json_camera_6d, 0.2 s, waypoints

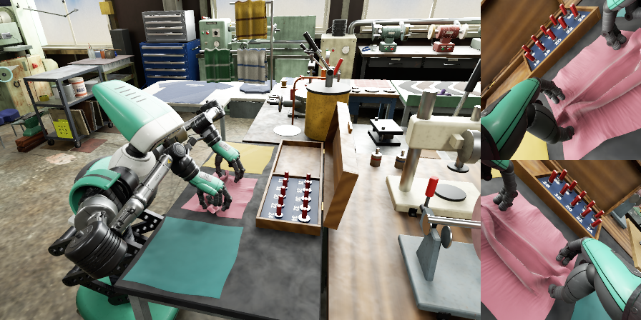R -84 148 979, 4 88 48, 100 0 -9, 46, tips 15 16 124, 24 77 125, 6 77 125, -10 40 66, -21 39 60. L -44 63 1135, 4 89 46, -91 -16 38, 52, tips 15 -13 124, 24 -80 125, 6 -81 125, -10 -40 66, -22 -39 59. Base. Camera 606, -3 -88 -47
{"right": {"position": [-0.084, 0.148, 0.979], "rotation": [0.077, -0.478, 0.875, 0.996, -0.001, -0.088], "gripper": 0.046, "thumb": [0.015, 0.016, 0.124], "index": [0.024, 0.077, 0.125], "middle": [0.006, 0.077, 0.125], "ring": [-0.010, 0.040, 0.066], "little": [-0.021, 0.039, 0.060]}, "left": {"position": [-0.044, 0.063, 1.135], "rotation": [-0.409, 0.435, -0.802, -0.912, -0.158, 0.379], "gripper": 0.052, "thumb": [0.015, -0.013, 0.124], "index": [0.024, -0.080, 0.125], "middle": [0.006, -0.081, 0.125], "ring": [-0.010, -0.040, 0.066], "little": [-0.022, -0.039, 0.059]}, "base": [0.000, 0.000, 0.000]}

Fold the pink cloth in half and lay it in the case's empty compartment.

{"right": {"position": [-0.084, 0.148, 0.980], "rotation": [0.076, -0.478, 0.875, 0.996, -0.002, -0.088], "gripper": 0.047, "thumb": [0.014, 0.015, 0.124], "index": [0.024, 0.077, 0.125], "middle": [0.006, 0.078, 0.125], "ring": [-0.010, 0.040, 0.066], "little": [-0.021, 0.039, 0.059]}, "left": {"position": [-0.044, 0.067, 1.138], "rotation": [-0.409, 0.436, -0.801, -0.912, -0.160, 0.378], "gripper": 0.046, "thumb": [0.015, -0.016, 0.124], "index": [0.024, -0.076, 0.125], "middle": [0.006, -0.077, 0.125], "ring": [-0.010, -0.040, 0.066], "little": [-0.020, -0.039, 0.059]}, "base": [0.000, 0.000, 0.000]}
